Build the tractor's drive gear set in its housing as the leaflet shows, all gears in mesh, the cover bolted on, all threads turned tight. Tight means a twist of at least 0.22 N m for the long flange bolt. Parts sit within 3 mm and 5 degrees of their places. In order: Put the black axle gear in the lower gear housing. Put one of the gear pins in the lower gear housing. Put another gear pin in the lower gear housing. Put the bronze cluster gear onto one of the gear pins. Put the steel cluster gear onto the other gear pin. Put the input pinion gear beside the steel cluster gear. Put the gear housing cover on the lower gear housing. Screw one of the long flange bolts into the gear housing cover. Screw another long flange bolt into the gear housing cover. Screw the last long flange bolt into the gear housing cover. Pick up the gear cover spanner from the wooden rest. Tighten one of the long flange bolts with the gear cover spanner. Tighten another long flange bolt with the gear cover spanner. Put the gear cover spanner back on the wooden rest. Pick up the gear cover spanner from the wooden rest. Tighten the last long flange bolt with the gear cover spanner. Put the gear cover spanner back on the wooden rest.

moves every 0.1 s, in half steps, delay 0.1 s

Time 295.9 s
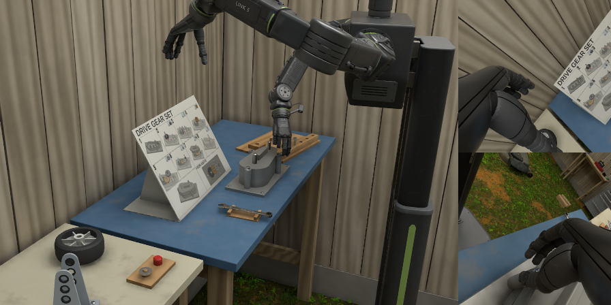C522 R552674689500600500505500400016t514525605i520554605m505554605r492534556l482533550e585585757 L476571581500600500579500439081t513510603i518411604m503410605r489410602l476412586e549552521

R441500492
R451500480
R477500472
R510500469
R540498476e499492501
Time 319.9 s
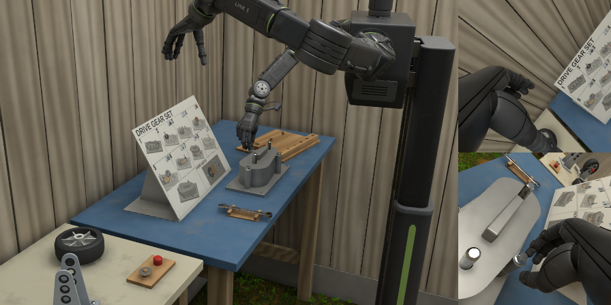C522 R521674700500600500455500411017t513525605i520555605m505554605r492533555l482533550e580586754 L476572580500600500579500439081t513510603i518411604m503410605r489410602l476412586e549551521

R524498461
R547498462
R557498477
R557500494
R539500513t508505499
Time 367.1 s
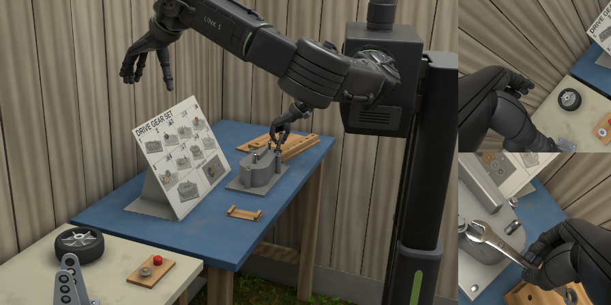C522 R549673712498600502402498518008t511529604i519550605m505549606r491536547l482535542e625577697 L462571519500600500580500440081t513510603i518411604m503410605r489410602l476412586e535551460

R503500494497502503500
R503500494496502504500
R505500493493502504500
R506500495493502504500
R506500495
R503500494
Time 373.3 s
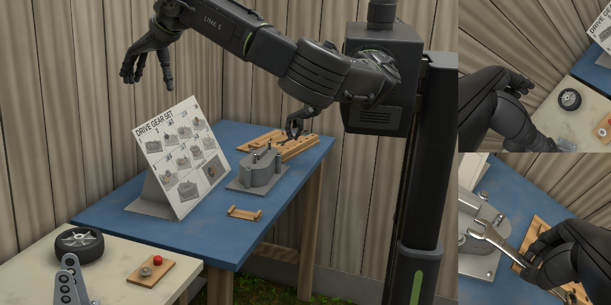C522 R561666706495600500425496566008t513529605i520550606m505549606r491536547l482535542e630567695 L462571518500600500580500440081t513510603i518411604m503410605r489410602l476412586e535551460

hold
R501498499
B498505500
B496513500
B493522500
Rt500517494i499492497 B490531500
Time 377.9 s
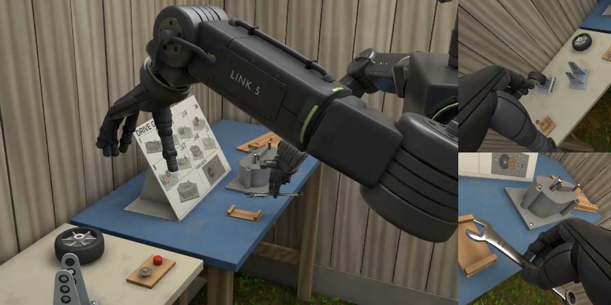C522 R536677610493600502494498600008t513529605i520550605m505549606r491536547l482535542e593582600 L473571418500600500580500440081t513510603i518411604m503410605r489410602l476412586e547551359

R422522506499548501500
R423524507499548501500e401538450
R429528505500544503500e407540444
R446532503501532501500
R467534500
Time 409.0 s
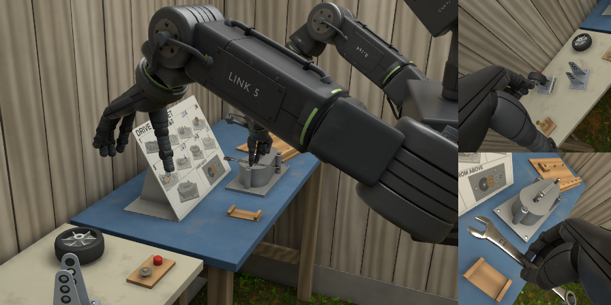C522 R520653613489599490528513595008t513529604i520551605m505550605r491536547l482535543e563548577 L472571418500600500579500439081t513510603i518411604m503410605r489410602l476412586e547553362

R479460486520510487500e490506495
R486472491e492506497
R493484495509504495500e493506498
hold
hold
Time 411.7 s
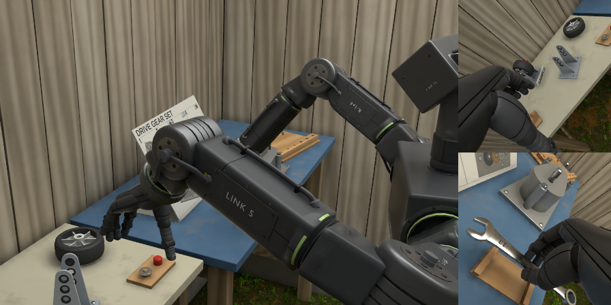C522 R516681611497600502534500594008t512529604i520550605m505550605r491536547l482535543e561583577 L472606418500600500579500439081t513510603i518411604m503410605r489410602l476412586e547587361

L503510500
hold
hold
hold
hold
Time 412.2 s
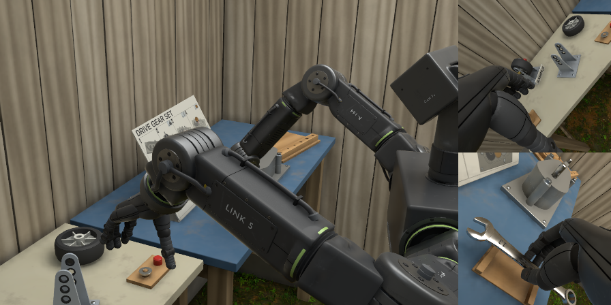C522 R516684611497600502534500594008t512529604i520550605m505550605r491536547l482535543e562586577 L472609418500600500579500439081t513510603i518411604m503410605r489410602l476412586e547591362

hold
R501508499500498500500
R500518500e498520510
R500524500497496500500e501526516
R501526501497496500500e503528519
R501526501e502528517
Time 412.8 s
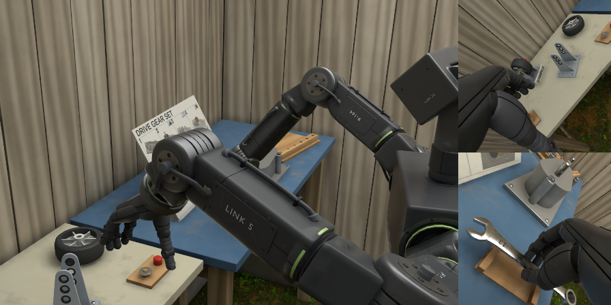C522 R516686611497600501533500594008t512529604i520550605m505550605r491536547l482535543e562588578 L472609417500600500579500439081t513510603i518411604m503410605r489410602l476412586e547591362

R501526501e501528516
R503522500e502526514
R503516500e504522513
R503510500
hold
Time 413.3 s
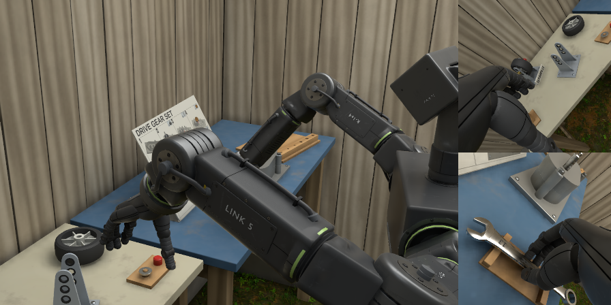C522 R516691611497600500532500595008t512529604i520550605m505550605r491536547l482535543e563593581 L472609418500600500579500439081t513510603i518411604m503410605r489410602l476412586e547591362

hold
hold
Rt502516494i499492498m500492496
R501498499
Rt502512496i499494498m500494497
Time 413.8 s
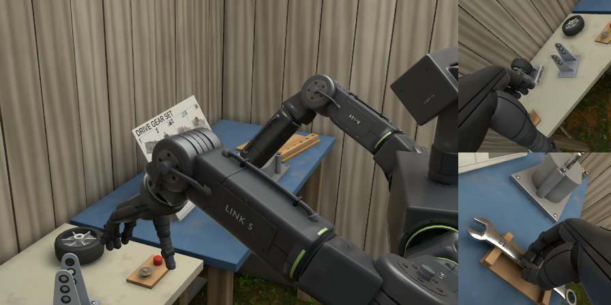C522 R516692612497600500532501595008t512529604i520551605m505550605r491536547l482535543e563594582 L472609417500600500579500439081t513510603i518411604m503410605r489410602l476412586e547591362

Rt500504499i500498499m500498499
Rt499500500i500500499m500501500e505508509
R501496499t499499500i500501500
R503494500t500499500i500502500m499502500e514510515
Rt500498500i500503500m499502500e514512515
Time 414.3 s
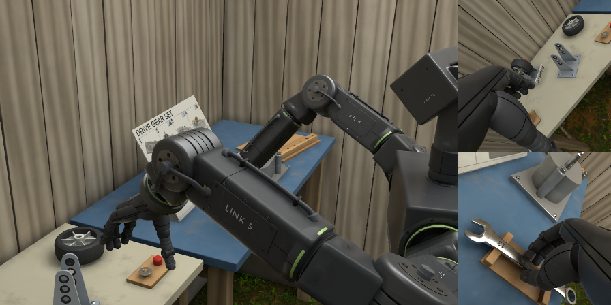C522 R516691611497600501532500595012t512527605i520552605m505552605r491536547l482535543e564594582 L472609418500600500579500439081t513510603i518411604m503410605r489410602l476412586e547591362

R503492500t500494500i500506500m500506500r500499501l500500501
R503484500t500492499i500507500m500507500r500500503l500500502e518508516
R501470499t500494500i500505501m501506500r500499504l500499503e521498514
R504452496i500502500r501497504l500499503
R509436489r501498503
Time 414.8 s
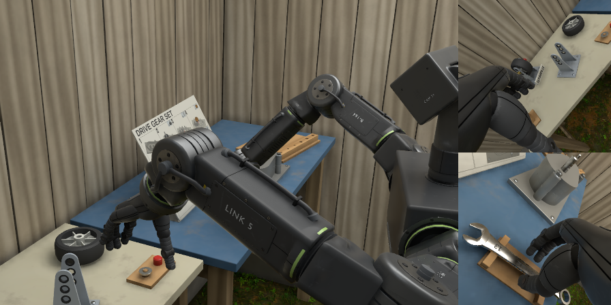C522 R516688611497600500532501595027t512520604i520559605m505559605r491535550l481534545e567595585 L472609418500600500579500439081t513510603i518411604m503410605r489410602l476412586e547591362

R518422475r500499503e531448493
R529416460t501500500r500501503l501499503e539436489
R539416448e544436489
R545420440r500500502
R544430441
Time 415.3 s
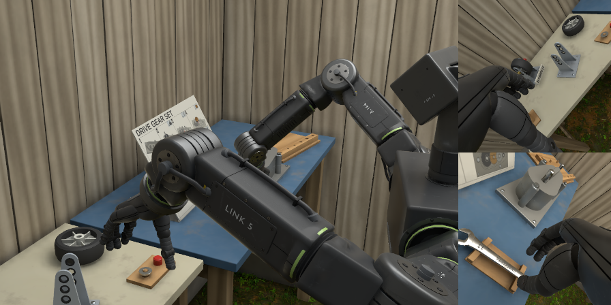C522 R520673605496600501532501595028t513519605i520559605m505560605r492534555l482533549e575585585 L472609417500600500579500439081t513510603i518411604m503410605r489410602l476412586e547591362

R538442449l500500501e533452483
R526460466e518464484 L503498500
hold
hold
hold
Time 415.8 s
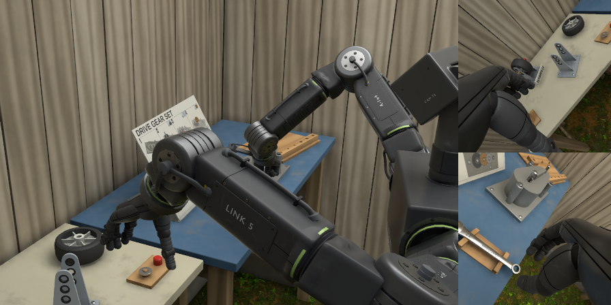C522 R526664597496600501532500595028t513519605i520559605m505560605r492534556l482533550e581577583 L472609417500600500579500439081t513510603i518411604m503410605r489410602l476412586e547591362

R503500500500500500500
hold
hold
hold
hold
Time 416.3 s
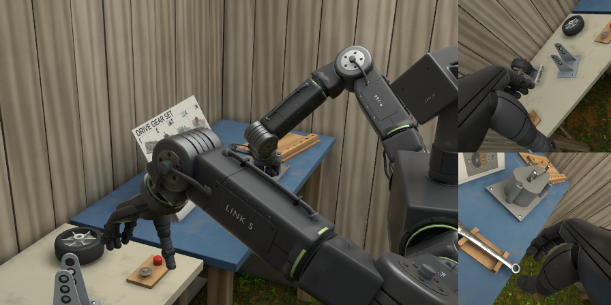C522 R526664597497600501532500595028t513519605i520559605m505560605r492534556l482533550e581577583 L472609417500600500579500439081t513510603i518411604m503410605r489410602l476412586e547591362

R503498500
hold
hold
hold
hold
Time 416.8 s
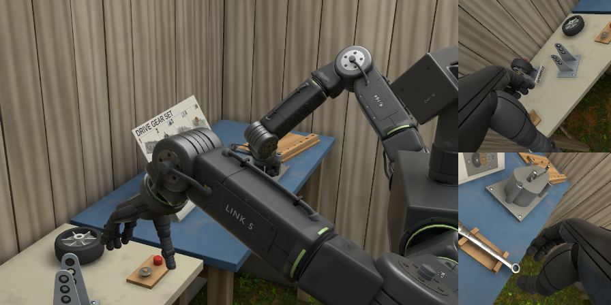C522 R526664597497600501532500595028t513519605i520559605m505560605r492534556l482533550e581577583 L472609417500600500579500439081t513510603i518411604m503410605r489410602l476412586e547591362

done
